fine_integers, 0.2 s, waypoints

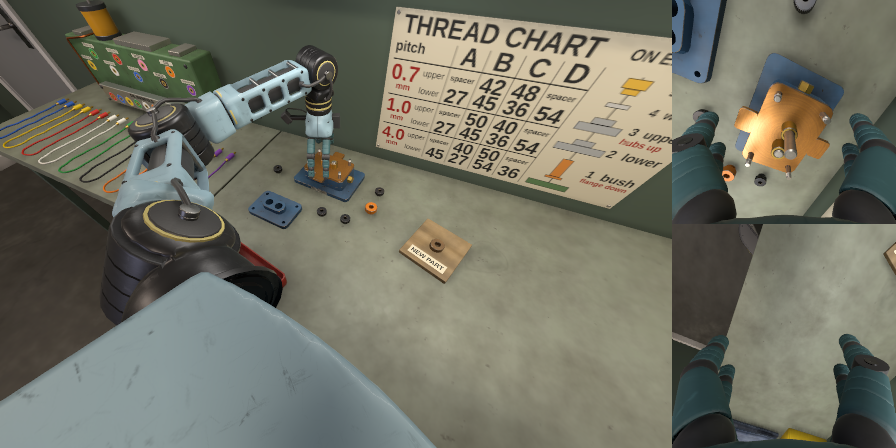R 376 -249 269, -1 0 -100, 66 75 -1, 112, tips 19 -66 131, 19 66 131, -19 66 131, -19 -66 131. L 460 491 81, 0 0 -100, 74 67 0, 112, tips 18 74 126, 19 -74 126, -19 -74 126, -19 74 126. Base. Head 47 52. Camera 104 55 515, 42 44 -79, 73 -68 0
37565,-24910,26946,-10954,-29280,17,11170,1857,-6588,13115,1857,6573,13120,-1857,6574,13120,-1857,-6574,13120,46014,49121,8082,12693,28696,-31,11170,1821,7429,12612,1857,-7398,12647,-1857,-7390,12637,-1857,7434,12646,0,0,0,8165,9163

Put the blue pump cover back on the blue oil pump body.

37594,-24907,26935,-11109,-29299,45,11170,1857,-6583,13116,1857,6567,13122,-1857,6567,13122,-1857,-6567,13122,44600,49077,14082,12618,28719,-41,10760,1821,6201,13132,1857,-6198,13147,-1857,-6290,13137,-1857,6134,13146,-7,-29,-1,8164,9161
